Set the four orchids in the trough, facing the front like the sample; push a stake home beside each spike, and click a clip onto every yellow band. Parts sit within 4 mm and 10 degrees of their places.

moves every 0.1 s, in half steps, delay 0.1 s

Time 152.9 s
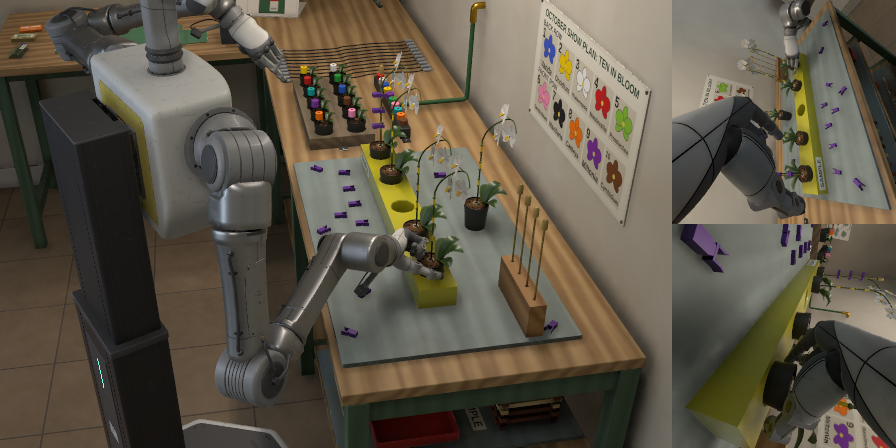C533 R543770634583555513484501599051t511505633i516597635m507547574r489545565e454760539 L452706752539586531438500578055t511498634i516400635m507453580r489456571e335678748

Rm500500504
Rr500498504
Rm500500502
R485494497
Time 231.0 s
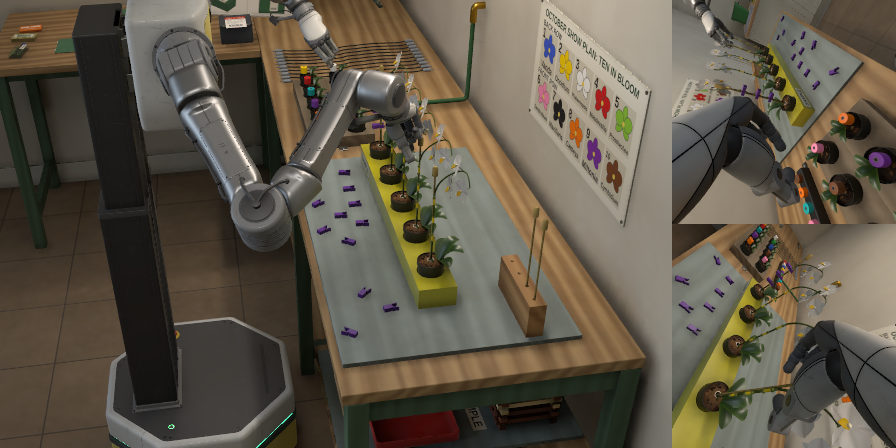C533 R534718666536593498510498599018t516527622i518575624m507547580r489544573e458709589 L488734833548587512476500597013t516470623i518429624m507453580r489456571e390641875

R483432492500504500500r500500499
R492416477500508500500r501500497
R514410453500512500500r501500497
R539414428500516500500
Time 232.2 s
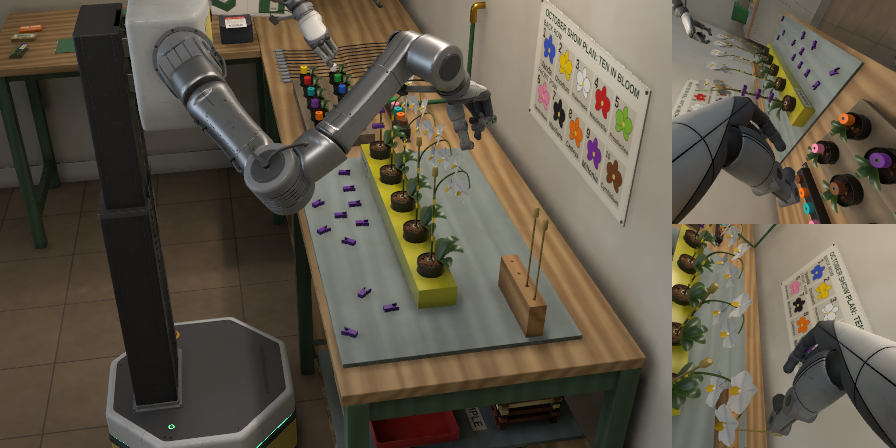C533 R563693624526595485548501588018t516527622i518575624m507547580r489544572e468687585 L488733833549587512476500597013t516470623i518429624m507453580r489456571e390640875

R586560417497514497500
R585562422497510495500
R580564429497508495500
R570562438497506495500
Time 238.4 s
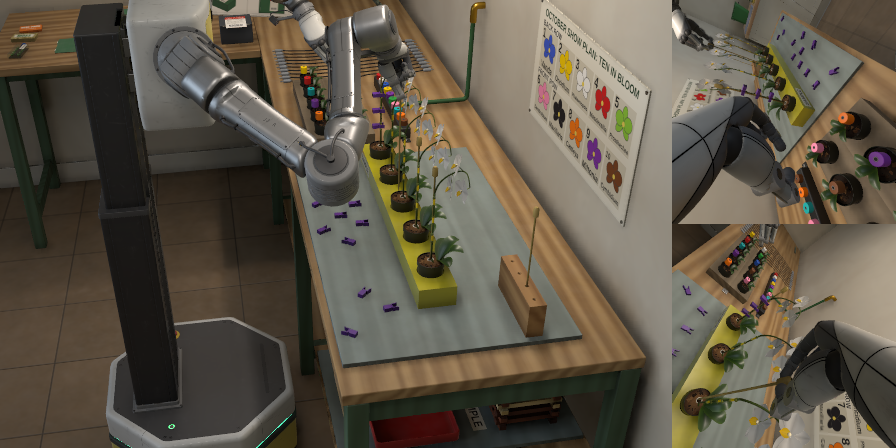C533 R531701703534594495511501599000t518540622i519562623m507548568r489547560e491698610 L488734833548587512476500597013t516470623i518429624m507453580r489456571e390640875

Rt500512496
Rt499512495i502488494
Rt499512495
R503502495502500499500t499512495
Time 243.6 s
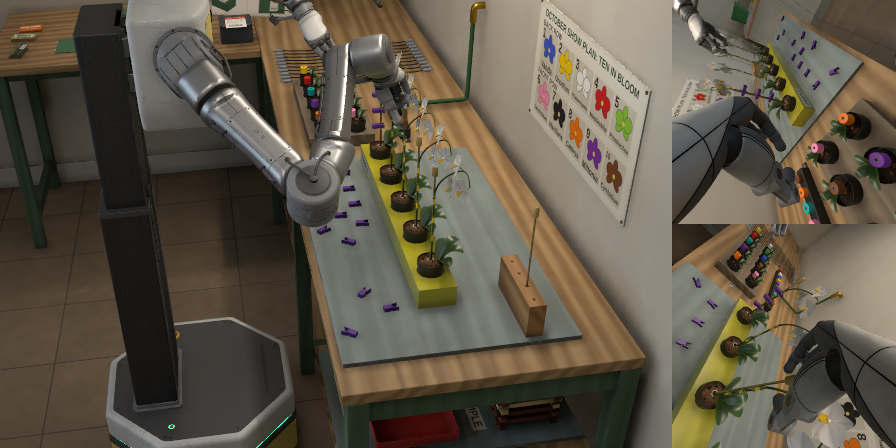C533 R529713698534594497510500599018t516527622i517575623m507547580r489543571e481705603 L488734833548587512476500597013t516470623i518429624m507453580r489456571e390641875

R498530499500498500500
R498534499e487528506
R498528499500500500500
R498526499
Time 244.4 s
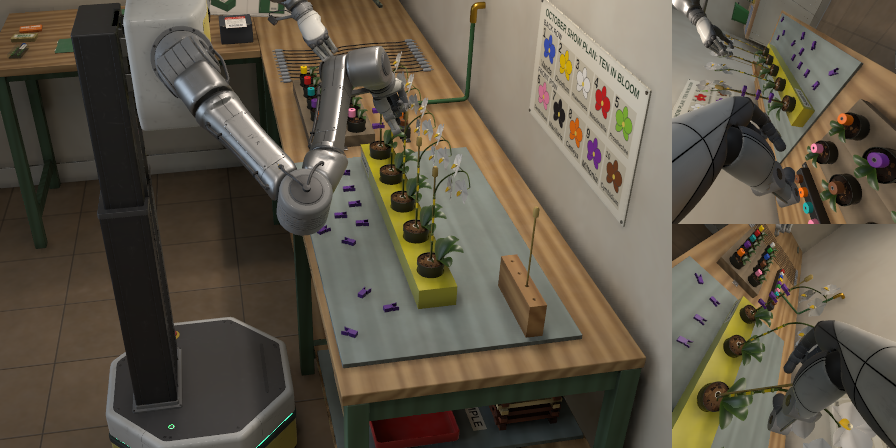C533 R528719699537593498510498600018t516527622i517575623m507547580r490544568e478711604 L487733833549586512476500597013t516470623i518429624m507453580r489456571e390641875

hold
Rr499500505
R500524494r500500505
R499512496499500504500r500500505
R498496499501500502500r500500506
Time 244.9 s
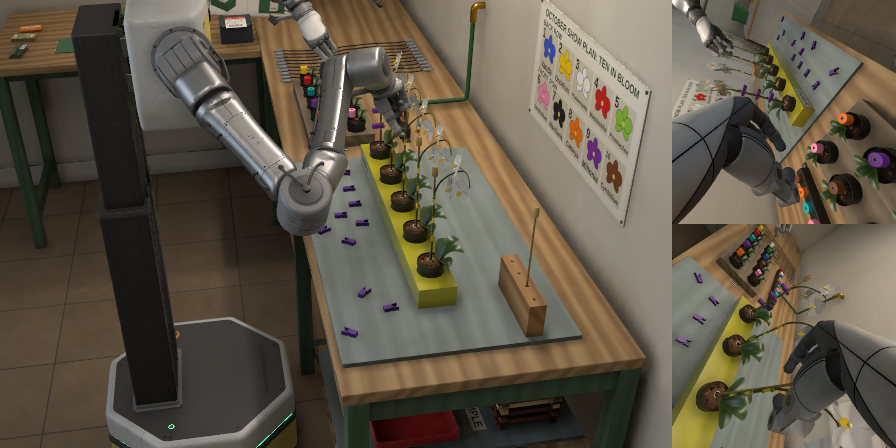C533 R528719699537593498510498600018t516527622i517575623m507547580r489544570e478711604 L487733833549587512476500597013t516470623i518429624m507453580r489456571e390641875

R492480500500500500500
R485460498
R481440491r500500498
R486430479r500500497
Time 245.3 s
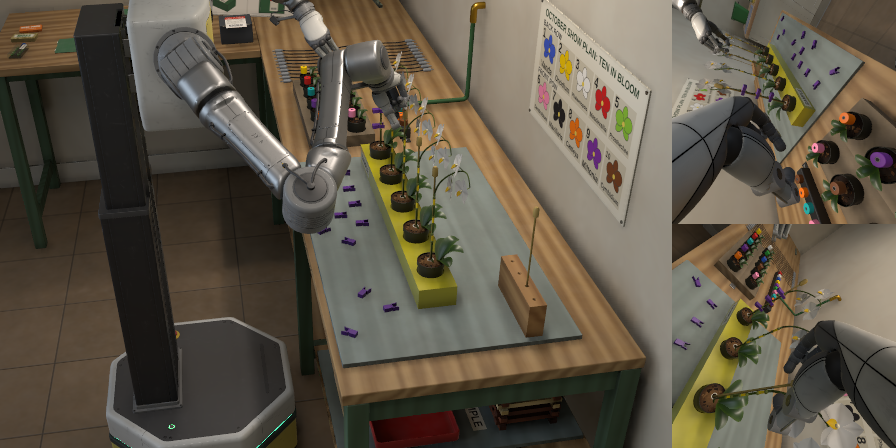C533 R527713699537593499510497600018t516527622i517575623m507547580r489544575e479709603 L488734833548587512476500597013t516470623i518429624m507453580r489456571e390641875

R506428451500498500500e498448469
R525432423e480448456
R541440404502498501500r500500499
R549448398
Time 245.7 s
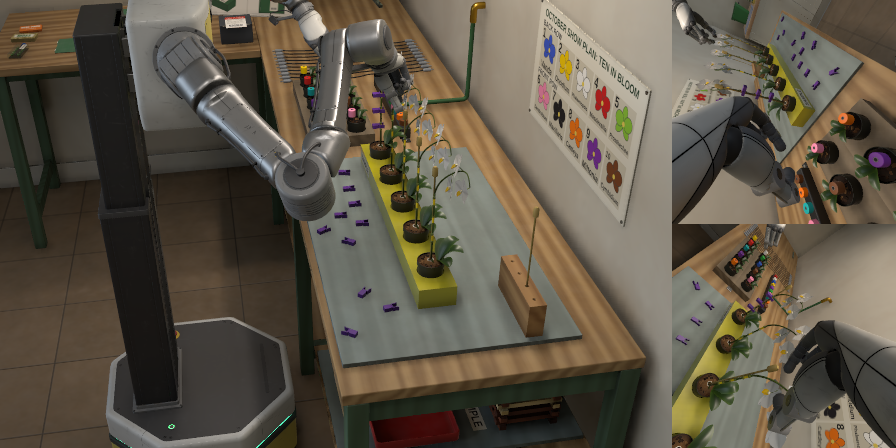C533 R530699687537593499509497600018t516527622i517575623m507547580r489544572e478698597 L488733833549587512476500597013t516470623i518429624m507453580r489456571e390640875

R557458394501500502500
R562466397499502502500
R568480399499502504500e493480489
R573492402499502504500e504490501
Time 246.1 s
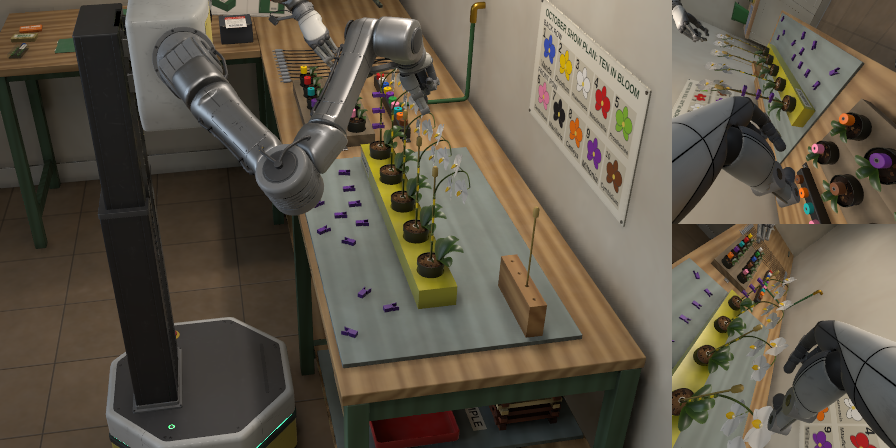C533 R542691666535594500508496600018t516527622i517575623m507547580r489544571e472689589 L488733833549587512476500597013t516470623i518429624m507453580r489456571e390641875

R578508403497502503500
R576520405497504503500
R574530406
R573536408496502499500
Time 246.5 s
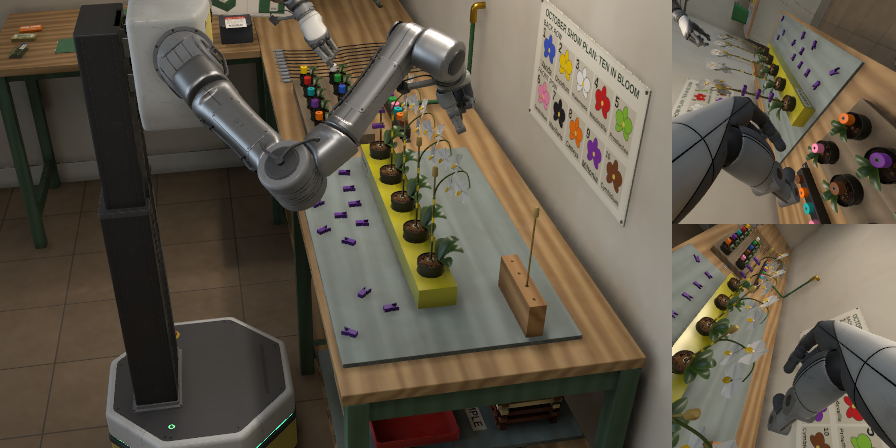C533 R558693646532595500510497599018t516527622i517575623m507547580r489544571e473687589 L488733833549587512476500597013t516470623i518429624m507453580r489456571e390640875

R573542408
R573544410
R574546412
R572550415495500497500
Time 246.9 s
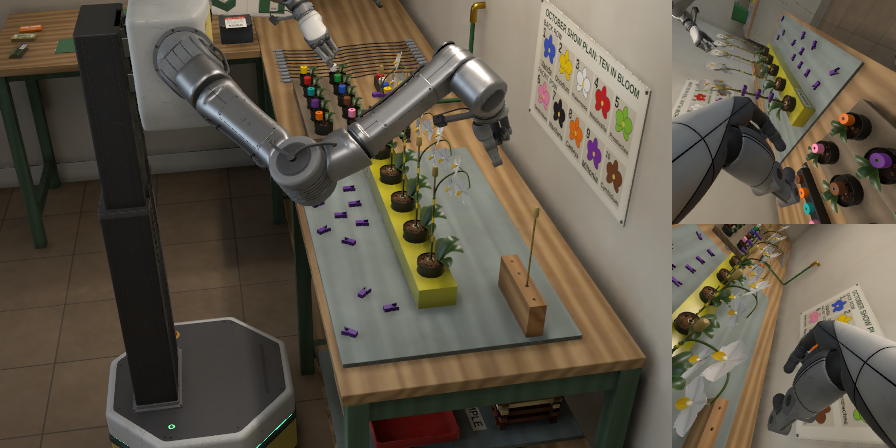C533 R574702626532595499510497599018t516527622i517575623m507547580r489544571e478687593 L488733833549587512476500597013t516470623i518429624m507453580r489456571e390640875

R564550423
R555546436
R538538457495502497500
R523530477
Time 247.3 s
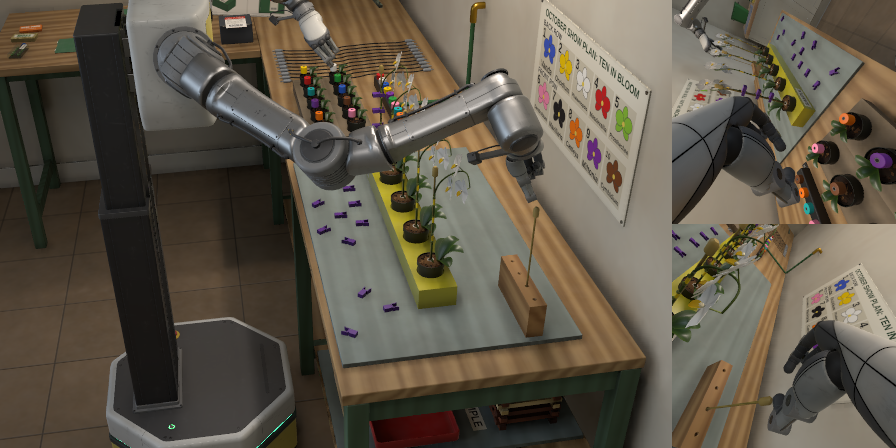C533 R588713610534594499509498600018t516527622i517575623m507547580r489544571e490683602 L488733833548587512476500597013t516470623i518429624m507453580r489456571e390640875

R510518491
hold
hold
hold
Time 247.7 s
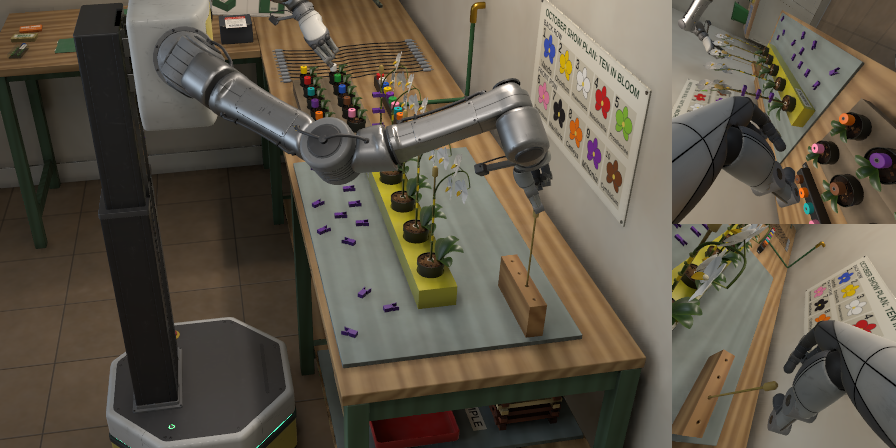C533 R590715609534594497510499600018t516527622i517575623m507547580r489544571e491683604 L488733833549587512476500597013t516470623i518429624m507453580r489456571e390640875

R498498499498500501500
hold
R499504502t500503500i500497500
R501514502t500501500i500499500
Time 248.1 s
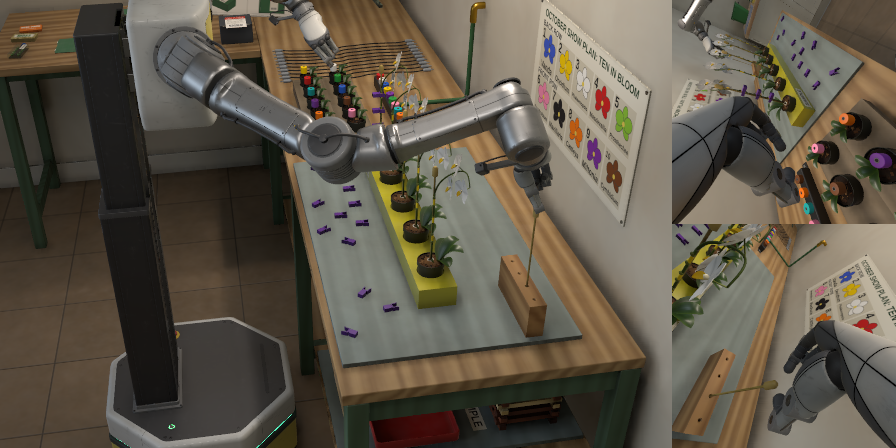C533 R590715609534594497510500600018t516527622i517575623m507547580r489544571e491683604 L488733833548587512476500597013t516470623i518429624m507453580r489456571e390640875

R502524501t500505499i501495498m500500499r500500498
R502528501t500501500i500498500m499500500r501500500
R503526503t500502500i500498500
R501514502t500506499i501494499m500500498r500500499
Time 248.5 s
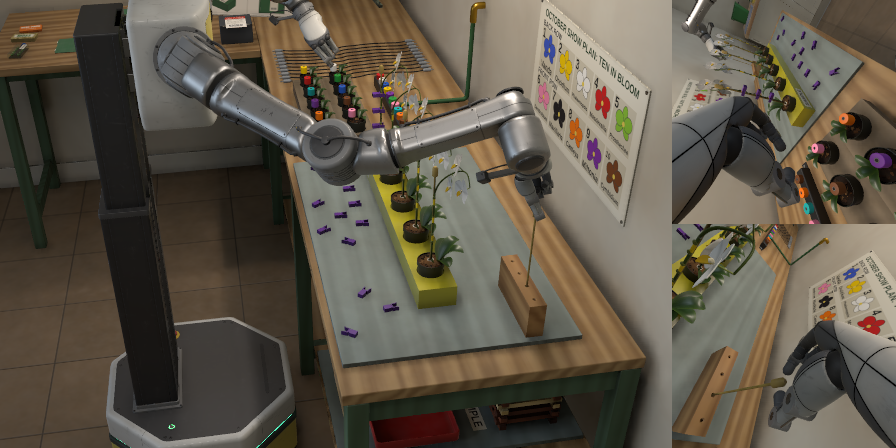C533 R591721609534594497510500600013t516530621i518571623m506547579r490543571e492685606 L488733833549587512476500597013t516470623i518429624m507453580r489456571e390640875

Rt500499501i500500501m500500501r499500501
R496498499t500504500i501496499m500501500r499500499
Rt499498501i499502501m500501502r500500501
hold
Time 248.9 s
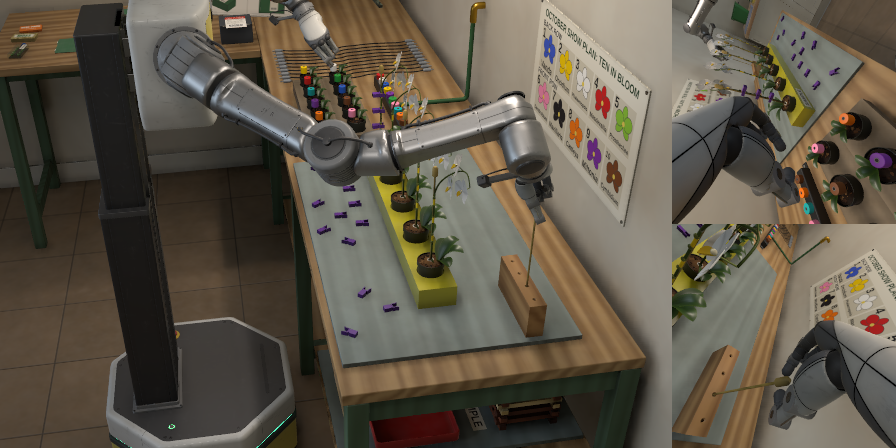C533 R591722609534594497510500600009t517533622i519569623m507547579r489544571e492685606 L488733833549587512476500597013t516470623i518429624m507453580r489456571e390640875

Rm500500501
hold
hold
R497498503
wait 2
R496496501
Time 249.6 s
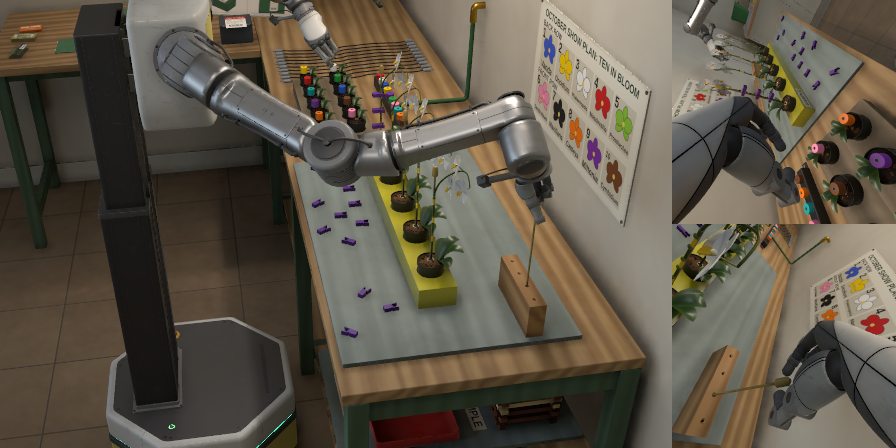C533 R591722609534594497510500600011t517531622i518570624m507547580r489544571e492685606 L488733833549587512476500597013t516470623i518429624m507453580r489456571e390640875

hold
R496498501t500501500i500498500
R496500501t501505500i501495500
R496502501
Rt501505500i501495500
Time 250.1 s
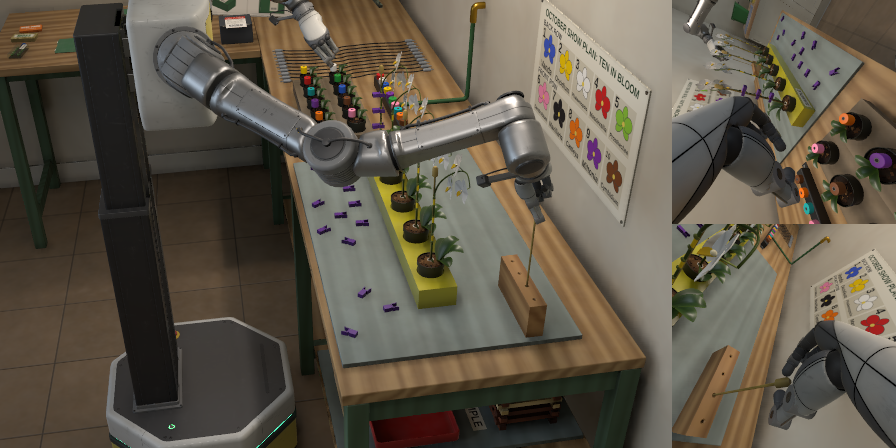C533 R591722609534594497510500600007t517534622i518568624m507547580r489544571e492686606 L488733833549587512476500597013t516470623i518429624m507453580r489456571e390640875

R498500501t501505500i500495500
Ri500495500
Rt501505500i500495500
Rt500504499i501495498m500500499r500500499
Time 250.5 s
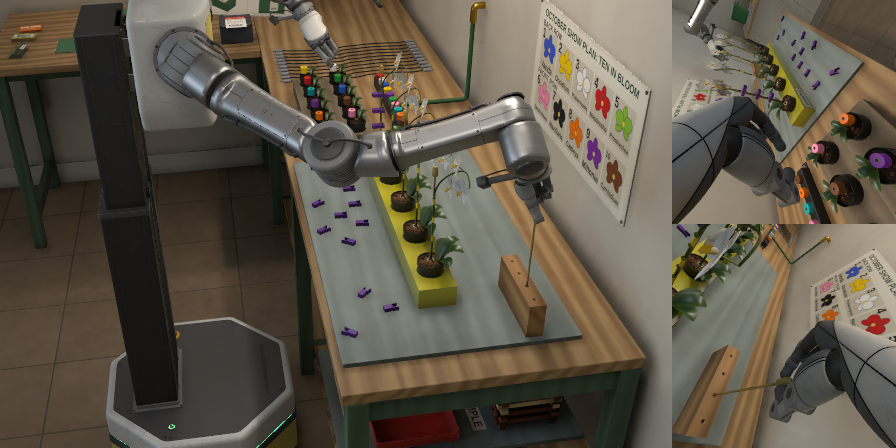C533 R591723609534594497510500600001t518538622i519564624m507547580r489544571e492686606 L488733833549587512476500597013t516470623i518429624m507453580r489456571e390640875

R496494499t501509497i502491495m500500497r500500497
R496474499t501513494i503487492m500500496
R496450501t501513495r500500497
R497432503t501514495i502487494m500500497r500500497
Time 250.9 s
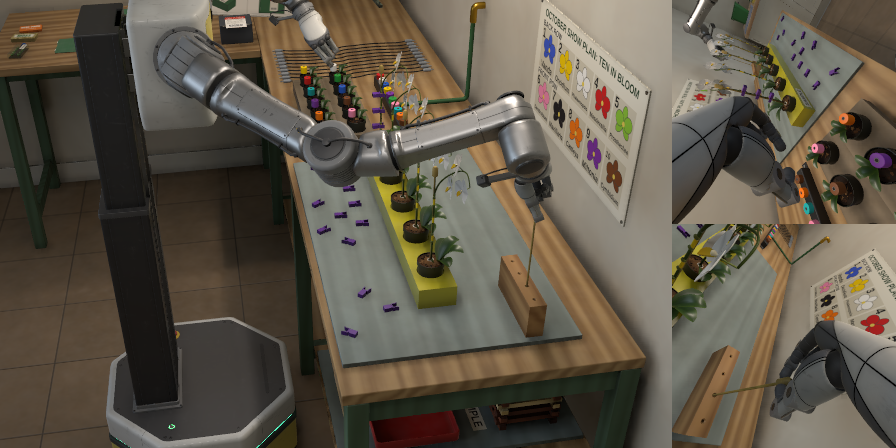C533 R591719609534594497510500600000t518539622i520562623m507547577r489544568e492683606 L488733833548587512476500597013t516470623i518429624m507453580r489456571e390640875

R497428503t501514495m500500497r500500497
R496428501t501514495m500500497r500500497
R496436499t501513495m500500497r500501497
R488450495t501513495m500500497r500501497
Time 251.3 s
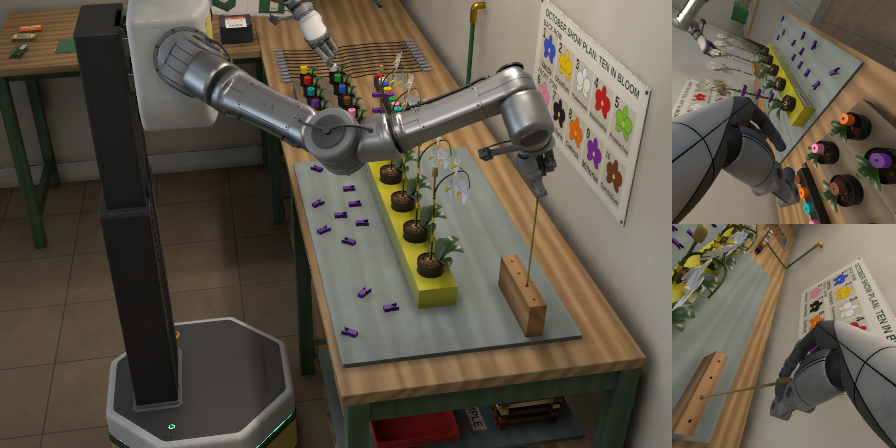C533 R591707609534594497510500600000t518540622i520562624m507547574r489544565e493678606 L488733833549587512476500597013t516470623i518429624m507453580r489456571e390640875

R475462490t501513495m500500497r500501497
R445472479t501513495m500500497
R415476469t501513495m500501498r500501498e425518429
R389480465500500500500
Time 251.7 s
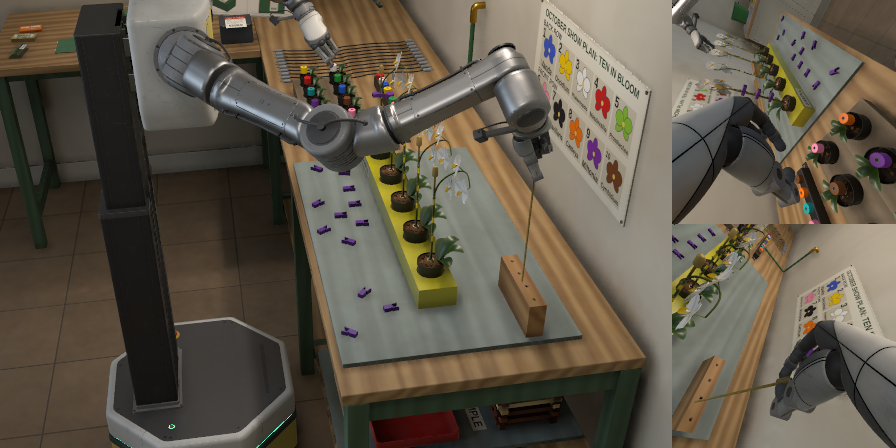C533 R586698607534594496510500599000t518540622i520562624m507547570r489545562e490676601 L488734833548587512476500597013t516470623i518429624m507453580r489456571e390640875

R374482471t501513495m500501499r500502499
R367488490
R371494512
R382500546
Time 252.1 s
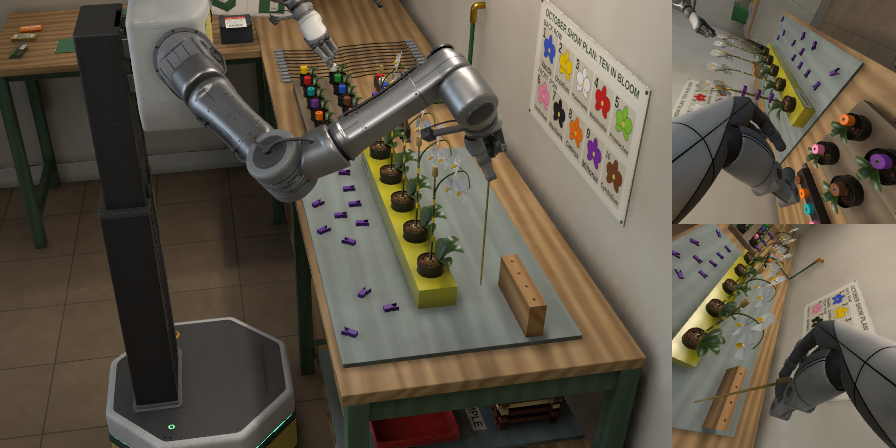C533 R562695602535594495510501599000t518540622i520562624m507548568r489547560e466680583 L488733832549587512476500597013t516470623i518429624m507453580r489456571e390640875

R396504577
R418506603
R436506616
R448506625
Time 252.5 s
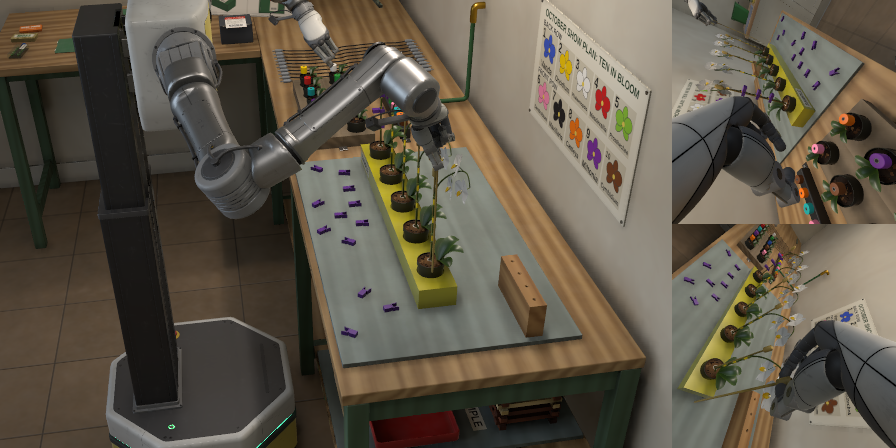C533 R539695619534594495510502599000t518540622i520562624m507548568r489547560e446682575 L488733833549587512476500597013t516470623i518429624m507453580r489456571e390641875

R456506630
R465504631
R471504632
R475502633
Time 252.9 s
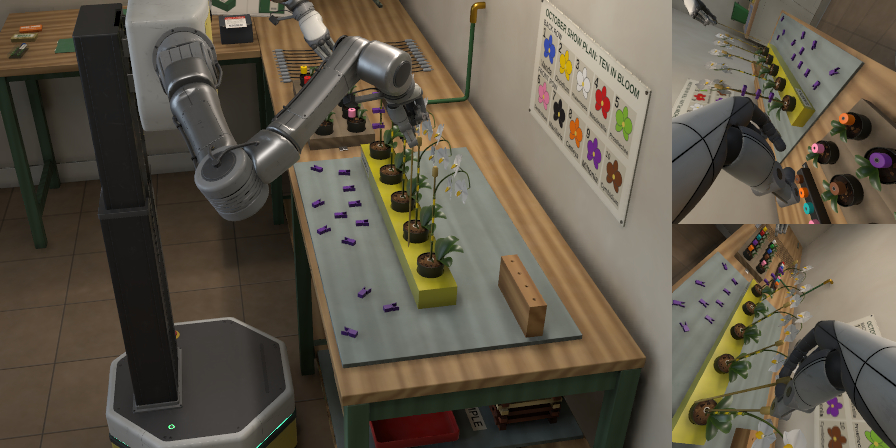C533 R531697645534594495510502599000t518540622i520562624m507548568r489547560e451682577 L488733833548587512476500597013t516470623i518429624m507453580r489456571e390641875

R476502635
R480502634
R482502633
R484500635e607536577
